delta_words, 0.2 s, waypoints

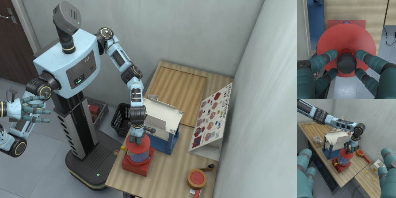R -407 858 630, 85 41 33, 48 -33 -82, 112, tips 19 -66 131, 19 66 131, -19 66 131, -19 -66 131. L -34 1194 693, 0 100 0, -32 0 -95, 29, tips 19 23 131, 19 -22 131, -19 -23 131, -19 23 131. Base. Camera 1480, 1 78 62, 100 -2 0

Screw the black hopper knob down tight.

R right 0t500500500r500500500 L right 0 close 8t500496500i500504500m500504500r500496500 B500500500
